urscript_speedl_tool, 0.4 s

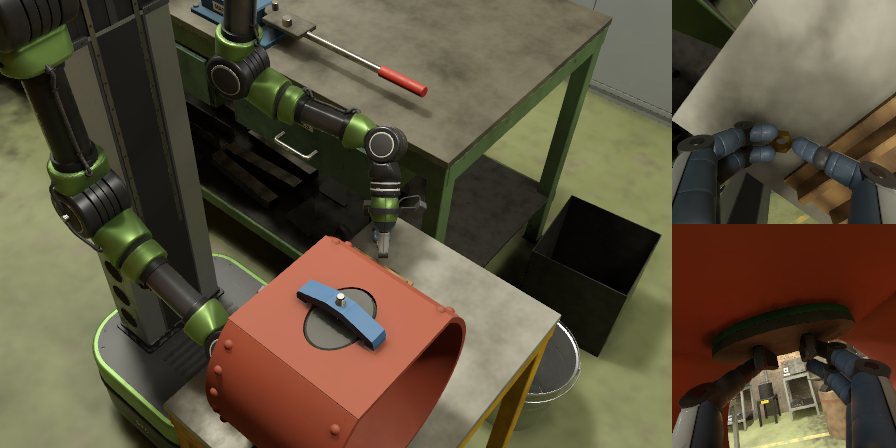R 12 897 626, 61 -58 -54, -57 15 -81, 43, tips 0 -27 143, 12 34 146, -12 32 147. L 106 1168 1028, 0 100 0, -2 0 -100, 14, tips 0 16 129, 12 -14 131, -12 -15 131. Base. Camera 1169, 1 73 68, 100 -1 0

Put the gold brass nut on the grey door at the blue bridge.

speedl(in_tool([0.000, 0.000, 0.000, 0.00, 0.00, 0.00]), a=5) # right
rq_move(198) # right
set_thumb([0.000, 0.000, 0.000]) # right
set_index([0.000, 0.000, 0.000]) # right
set_middle([0.000, 0.000, 0.000]) # right
speedl(in_tool([0.000, 0.000, 0.000, 0.00, 0.00, 0.00]), a=5) # left
rq_move(255) # left
set_thumb([0.000, 0.000, -0.006]) # left
set_index([0.000, 0.000, -0.004]) # left
set_middle([0.000, -0.001, -0.004]) # left
set_base([0.000, 0.000, 0.000])
